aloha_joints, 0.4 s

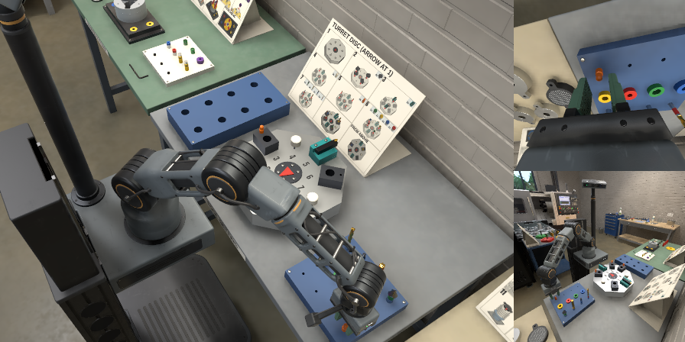R joints 61 46 79 0 54 -61, 322 -479 86, 0 0 -100, 1 100 0, 30. Torso joints 527. Base. Camera -91 -718 1153, 34 52 -78, 85 -52 2
[1.072, 0.809, 1.384, 0.004, 0.951, -1.067, 0.32, 0.527, 0.000, 0.000, 0.000]

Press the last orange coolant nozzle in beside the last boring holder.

[1.071, 0.818, 1.386, 0.002, 0.936, -1.065, 0.32, 0.527, 0.000, 0.000, 0.000]
